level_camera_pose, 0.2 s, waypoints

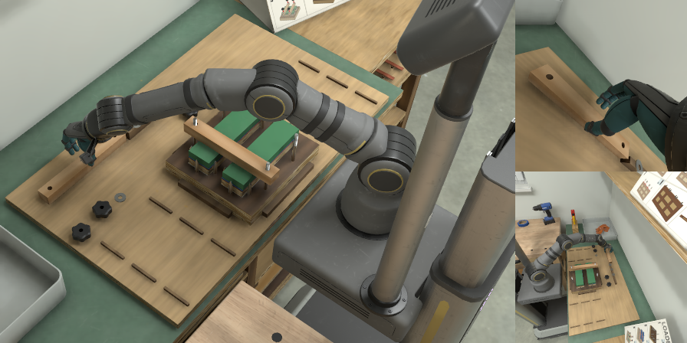R -296 1265 1053, 0 100 1, -79 0 61, 38, tips 13 14 105, 18 64 105, 4 64 106. Base. Camera 1326, 5 78 63, 100 -6 0
R426816513500600501421500561038t500500500i500500500m500500500 B500500500

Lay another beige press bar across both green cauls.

R426822513500600500421500561038t500499500i500501500
